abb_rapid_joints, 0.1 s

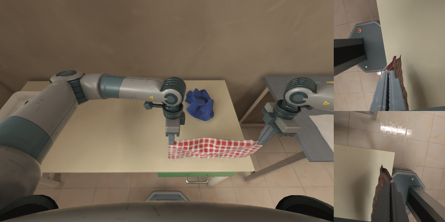R joints 84 75 -106 127 -95 80 -37, 376 -404 1043, -20 0 -98, -98 0 20, 2. L joints 69 15 -88 118 -99 94 13, 376 -20 1043, -21 1 -98, 98 0 -21, 2. Torso joints 910. Base. Head 0 55. Camera 128 -3 1624, 57 0 -82, 0 -100 0
T_ROB_R: MoveAbsJ [84.0,74.7,-106.1,126.8,-95.5,80.4,-37.4], vmax, fine, tool0;
T_ROB_R: g_MoveTo 1.9;
T_ROB_L: MoveAbsJ [68.6,14.6,-88.3,118.0,-98.6,93.9,12.8], vmax, fine, tool0;
T_ROB_L: g_MoveTo 2.1;
Set_torso [910.1];
Set_base [0.0,0.0,0.0];
Set_head [0.1,54.9];

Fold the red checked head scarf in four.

T_ROB_R: MoveAbsJ [83.6,74.6,-106.3,126.8,-95.0,80.6,-37.4], vmax, fine, tool0;
T_ROB_R: g_MoveTo 1.1;
T_ROB_L: MoveAbsJ [68.1,14.5,-88.6,118.2,-98.7,93.7,13.1], vmax, fine, tool0;
T_ROB_L: g_MoveTo 2.2;
Set_head [0.2,54.9];
